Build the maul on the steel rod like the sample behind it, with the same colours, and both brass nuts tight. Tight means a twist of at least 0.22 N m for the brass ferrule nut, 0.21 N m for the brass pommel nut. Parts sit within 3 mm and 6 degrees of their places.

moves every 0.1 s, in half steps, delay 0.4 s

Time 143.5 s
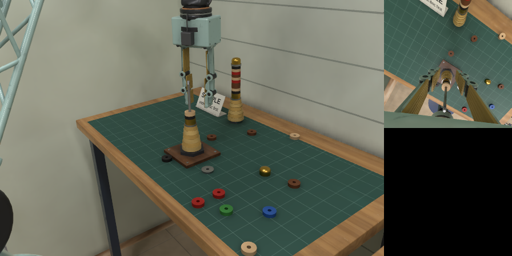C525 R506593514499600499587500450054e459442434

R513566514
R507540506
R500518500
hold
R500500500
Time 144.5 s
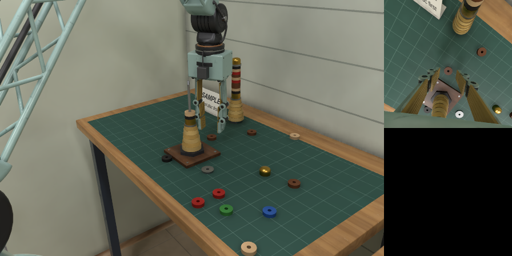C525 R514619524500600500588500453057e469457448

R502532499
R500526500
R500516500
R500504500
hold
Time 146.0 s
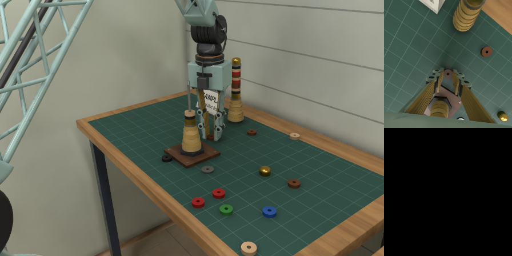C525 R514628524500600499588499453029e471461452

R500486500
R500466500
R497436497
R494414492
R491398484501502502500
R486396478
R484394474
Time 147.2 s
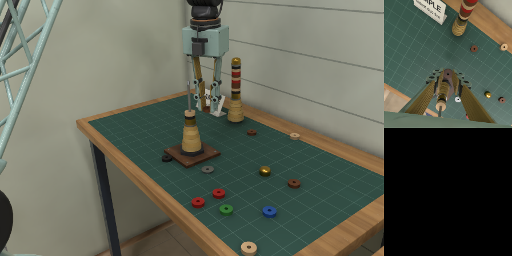C525 R510594519501600502588500452028e459442432

R463438442
R455468435
R462490447
R475500465496502502500
R490506483
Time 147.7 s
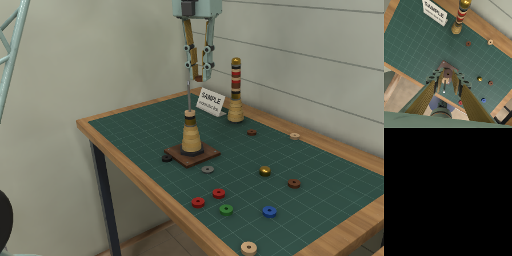C525 R503566507501600501587500450028e449430415

hold
hold
hold
R498504501
R498506501
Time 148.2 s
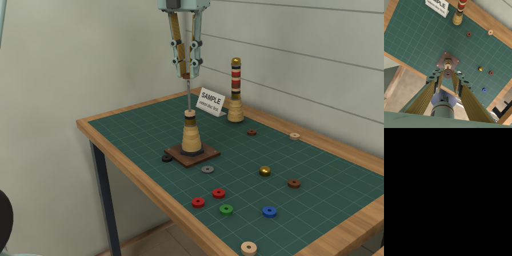C525 R497565499501600500586500449028e444426408

R501510502
R501510502
R500512500
R499516498
R500536500
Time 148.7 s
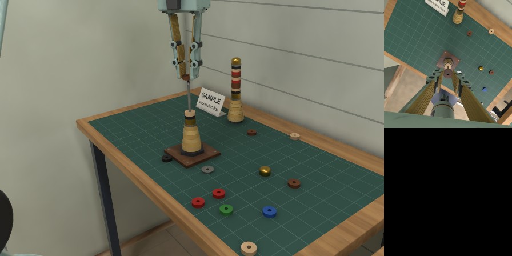C525 R497566499500600499586500450028e445426409

R500556500
R500572500
R500576500
R500566500
R500546500
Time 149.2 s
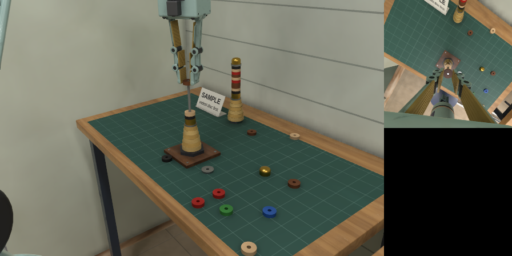C525 R497573499500600499586500450028e447428413

R499526498
R500516500
hold
R500500500500500500525
R500500500
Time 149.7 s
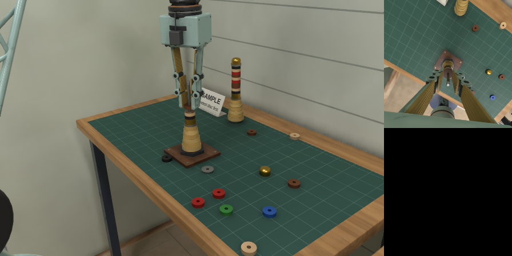C525 R497590499500600499586500450028e451432420

hold
hold
hold
hold
hold
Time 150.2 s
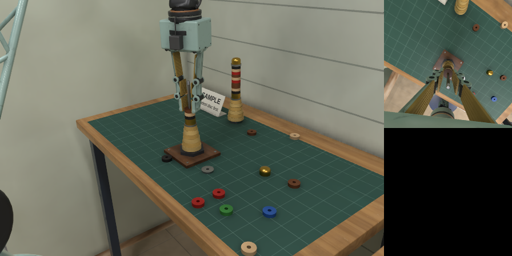C525 R497591499500600500586500450039e451432420

hold
R492496488
R485492472
R473486451
R468484435
R484486431
R512498440500500500503
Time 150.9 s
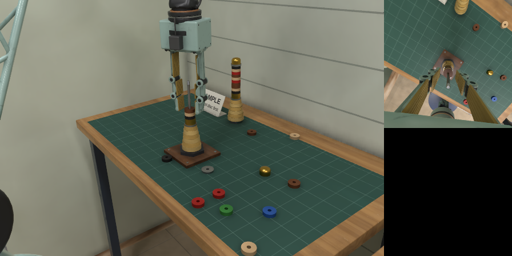C525 R496591497500600499586500450054e450431418

R549516449
R577526456
R593534462496500502500
R596532460
R599532461
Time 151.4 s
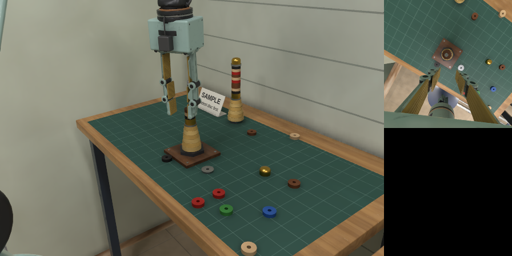C525 R494589481501600501586500450057e447426406

R598534459
R596534460
R599534461
R599534461
R599534461
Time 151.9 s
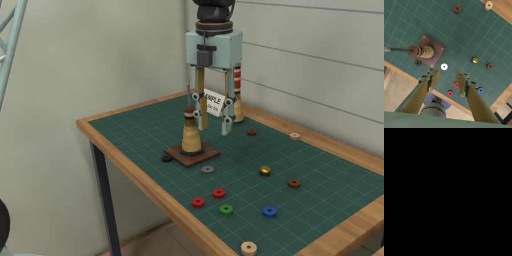C525 R519597470498600501586502450057e465431407

R598534459
R596536460
R588542466
R574548470
R547544483
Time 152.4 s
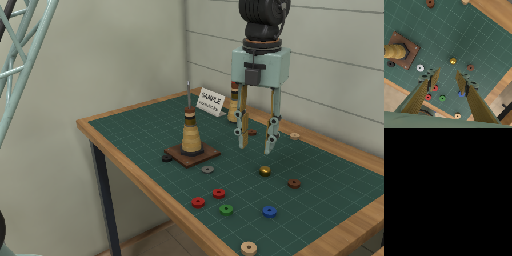C525 R546607459498600500586502450057e483440407

R521534493
R506516499
hold
hold
hold
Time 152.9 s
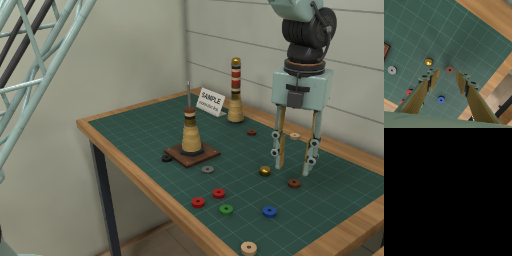C525 R564618451498600500586502450057e498448407

R500512500
R500524500
R500532500
R498532501
R500524500
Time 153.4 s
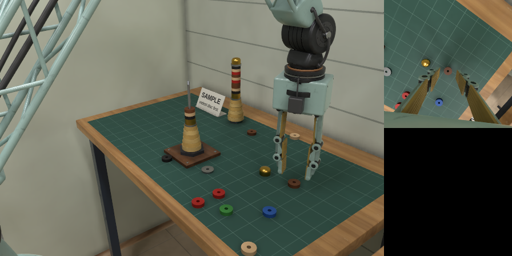C525 R565619451500600500586500450057e498449408

R500514500
R500506500
hold
hold
R500500500500500500462
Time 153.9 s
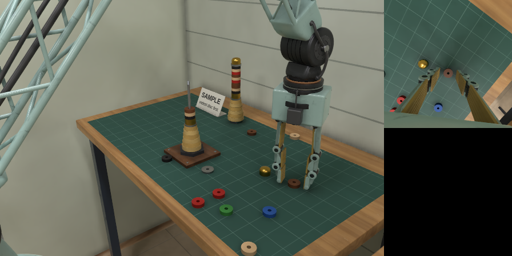C525 R564627451500600500586500450057e501452410

R500500500
hold
hold
hold
hold
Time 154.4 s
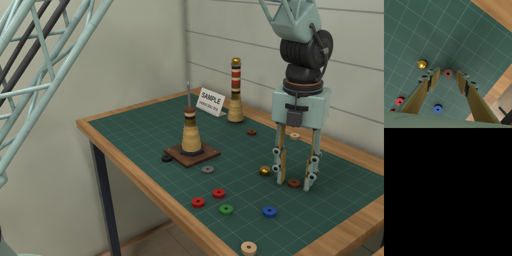C525 R564628451500600500586500450046e501452410

hold
hold
R500486500
R498468501
R490444507
R479426516
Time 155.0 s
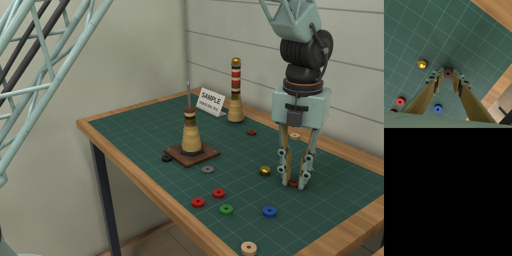C525 R564628451500600500586500450028e501452410

R458420528
R441426540
R434432548
R432434549
R430434550
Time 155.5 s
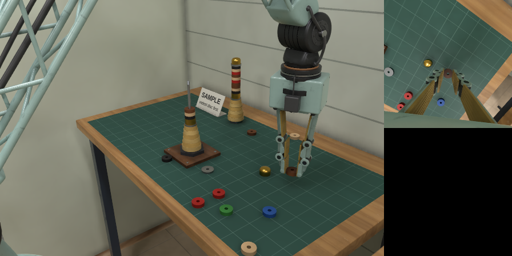C525 R559612454501600500586499450028e490443407

R432436549
R432436549
R432434549
R432434549
R430436550
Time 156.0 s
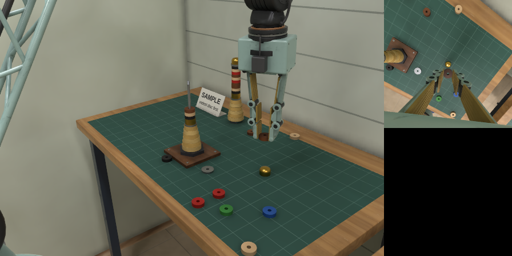C525 R543595466502600499586498450028e472434407

R430436550
R431436551
R427444553
R422458556
R422476556
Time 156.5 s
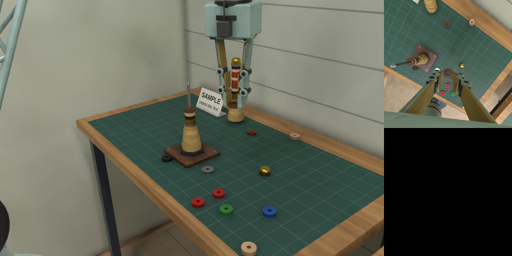C525 R524577480502600499586498450028e456428405

R427492553
R446502540
R467506524
R485504511
hold
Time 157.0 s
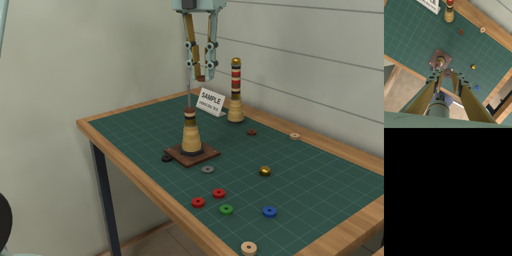C525 R503565494502600499586498450028e445426407

hold
R503506501
R501510502
R500512500
R500512500
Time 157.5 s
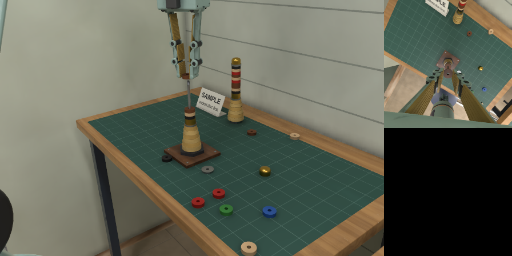C525 R497565499500600500586500450028e444426409

R500518500
R500530500
R500554500
R500576500
R500576500
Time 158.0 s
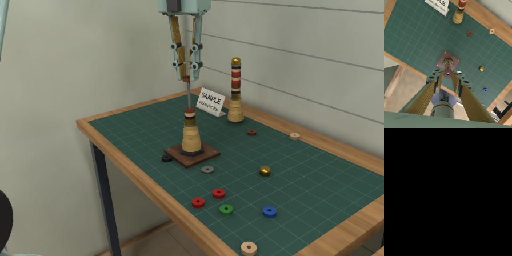C525 R497569499500600500586500450028e445427410

R499560498
R500538500
R500520500
R500506500
R500502500500500500525
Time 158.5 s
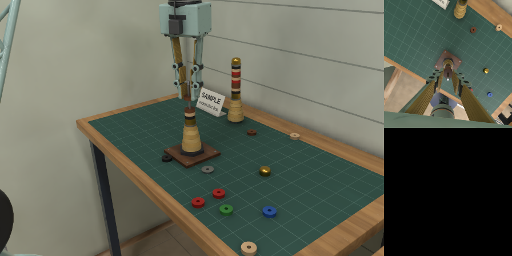C525 R497585499500600499586500450028e450431418

hold
hold
hold
hold
hold
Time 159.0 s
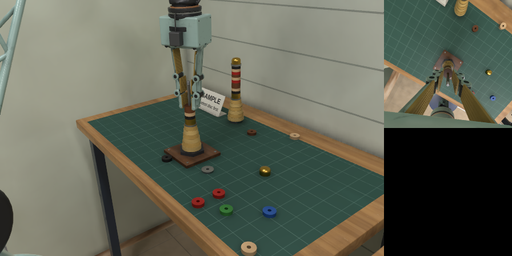C525 R497589499500600500586500450029e450432419

hold
hold
R493496490
R487494475
R475486454
R467484438
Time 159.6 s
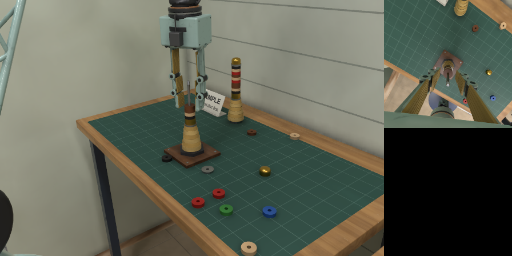C525 R497589499500600500586500450054e450432419

R473490427
R489504424500502500503
R514524425
R535540427496502502500
R546550428496502502500
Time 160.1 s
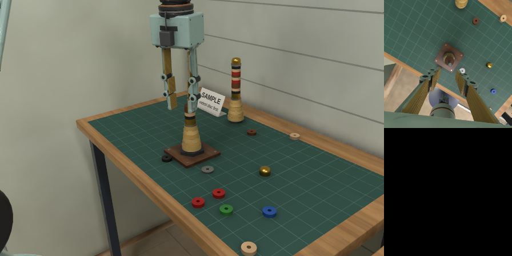C525 R491586486501600501586500450054e444426408

R546550428498504501500
R548552427
R551554428
R549554429497502497500
R547556430497504497500
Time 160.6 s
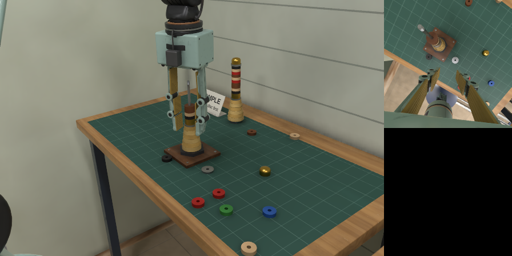C525 R500598464499600502585502447057e450425402

R541558440497504497500
R533558452
R521546473497502497500
R509532487
R503516497
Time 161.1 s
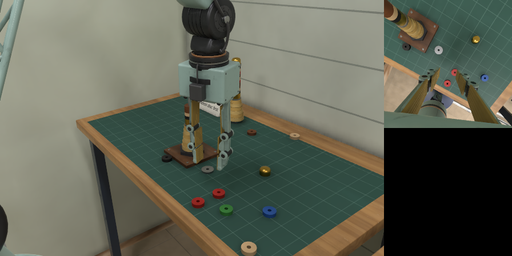C525 R512612447499600502584502446057e465429401

hold
hold
hold
R500512500
R500522500
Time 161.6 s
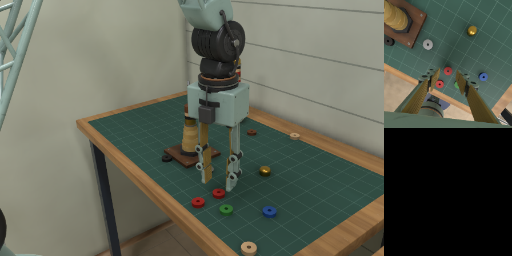C525 R514620443499600500583501445057e471433404

R501530502
R499532498
R500526500
R500514500
hold
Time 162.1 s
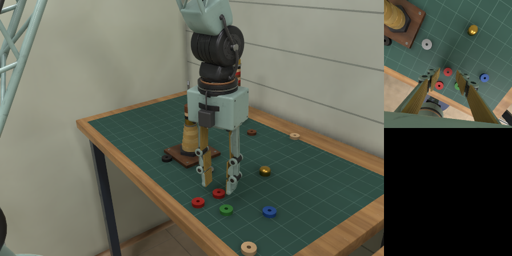C525 R514624443500600500583500445057e473435407

R500502500
hold
R500502500500500500462
hold
hold
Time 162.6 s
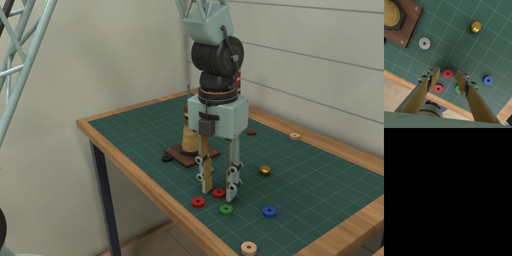C525 R514627443500600500583500445057e476437409

hold
hold
hold
hold
hold
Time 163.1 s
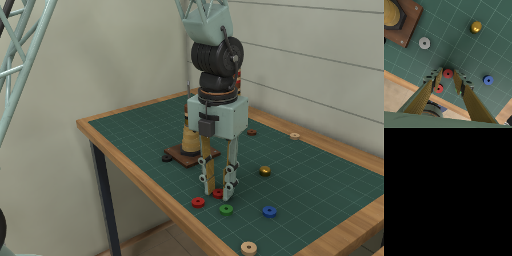C525 R514628443500600500583500445030e476437409

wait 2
R500488500
R500472500
R498446505
R494428516500498500500
R489418534
R486418551498498501500
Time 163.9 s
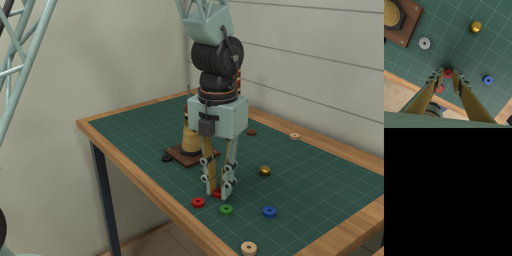C525 R514626443500600500583500445029e474435407

R483418558
R480420562501498502500
R480424562
R481422564501498502500
R481422564
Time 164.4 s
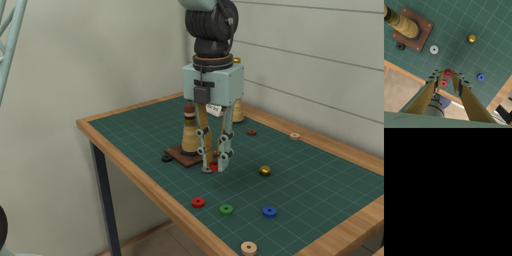C525 R512605451501600499584499446029e459427400

R481422564501498502500
R481422564
R480426566503498503500
R479436574502496504500
R476448582
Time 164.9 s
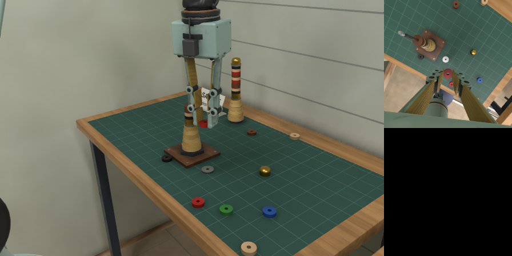C525 R506583468501600499585498447029e448423398

R475472584501498502500
R477490579
R484500560
R489504538
R495504518
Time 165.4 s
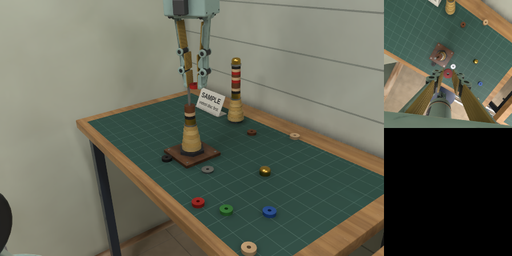C525 R501566488501600499586499449029e444424404

hold
hold
R500504500
R500508500
R500510500
